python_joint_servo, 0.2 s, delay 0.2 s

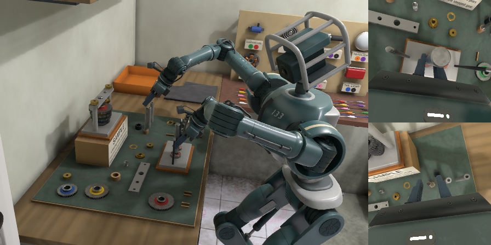R joints 129 60 -124 109 -103 69 65, 536 -334 167, 54 -16 -82, -27 -96 1, 36. L joints 110 0 -106 105 -109 70 95, 429 -103 95, 53 -15 -83, -27 -96 0, 19. Torso joints 284. Base. Camera 609 1103 825, -15 -87 -46, -99 13 8
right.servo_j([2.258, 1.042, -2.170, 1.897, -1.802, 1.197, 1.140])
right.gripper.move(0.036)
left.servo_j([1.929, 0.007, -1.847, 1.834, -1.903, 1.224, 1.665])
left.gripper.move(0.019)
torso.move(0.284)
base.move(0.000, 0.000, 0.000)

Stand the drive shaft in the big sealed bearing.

right.servo_j([2.257, 1.043, -2.170, 1.898, -1.803, 1.197, 1.141])
left.servo_j([1.924, 0.008, -1.851, 1.839, -1.911, 1.223, 1.670])
left.gripper.move(0.000)
